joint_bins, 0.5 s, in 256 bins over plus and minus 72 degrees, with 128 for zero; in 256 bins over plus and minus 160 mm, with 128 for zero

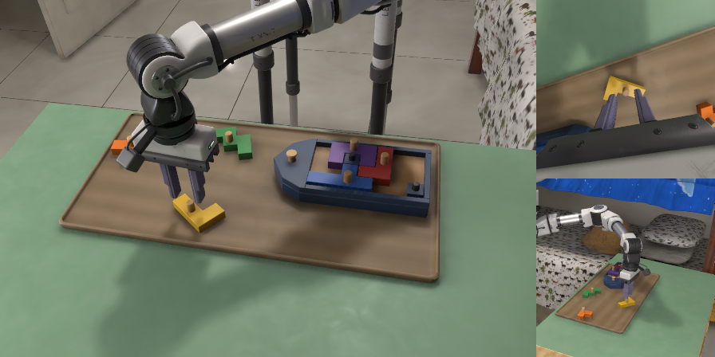R joints -36 104 97 85 75 84 -45, 816 -62 66, 1 0 -100, -4 -100 0, 31. Torso joints 527. Camera 1328 254 654, -67 -24 -70, -28 96 -6

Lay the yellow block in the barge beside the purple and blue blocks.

128 126 130 129 130 125 127 71 128
